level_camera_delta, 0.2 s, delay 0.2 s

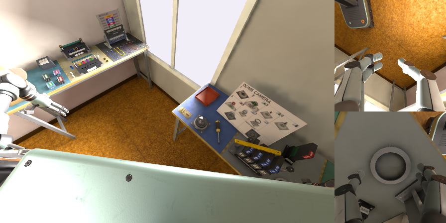R 715 794 -44, 0 100 0, -100 0 4, 117, tips 0 -68 146, 12 67 147, -12 66 147. L -635 574 343, 15 99 -1, -96 15 25, 34, tips 0 26 145, 12 -25 146, -12 -25 147. Base. Camera 839, 0 85 52, 100 0 0

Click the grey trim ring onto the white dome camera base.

R501510500500500500501i500501499m500500500 L500500500500500500501t500500500i500500500m500500500 B500500500
